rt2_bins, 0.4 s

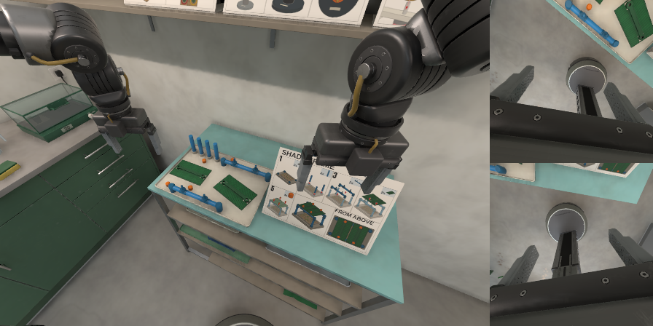R 357 -148 479, 0 0 -100, 0 -100 0, 110. L 529 332 390, 0 0 -100, 0 -100 0, 110. Base. Head 3 46. Camera 130 4 765, 69 4 -72, 5 -100 0

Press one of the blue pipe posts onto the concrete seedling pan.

0 128 128 128 128 128 128 0 128 128 128 128 128 128 0 128 128 145 128 128
